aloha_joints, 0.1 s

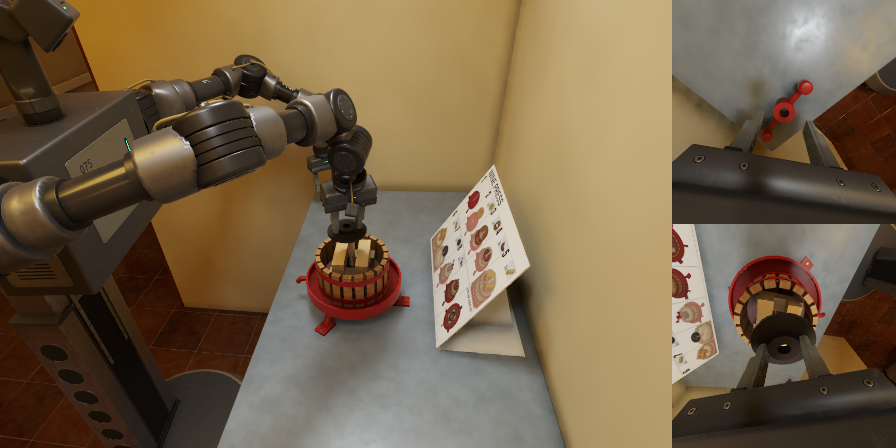R joints 107 -7 -113 62 -63 35 -122, 580 60 265, -8 23 -97, -95 -31 1, 43. L joints 94 61 -126 75 -59 10 -138, 485 588 72, 0 0 -100, -89 -45 0, 56. Torso joints 747. Base. Camera 619 -685 783, -7 82 -57, 100 4 -7
[1.640, 1.066, -2.192, 1.301, -1.036, 0.175, -2.404, 0.51, 1.872, -0.130, -1.965, 1.076, -1.103, 0.615, -2.134, 0.39, 0.747, 0.000, 0.000, 0.000]

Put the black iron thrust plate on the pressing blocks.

[1.643, 1.067, -2.191, 1.308, -1.038, 0.169, -2.399, 0.51, 1.852, -0.191, -1.967, 0.992, -1.096, 0.613, -2.083, 0.30, 0.747, 0.000, 0.000, 0.000]
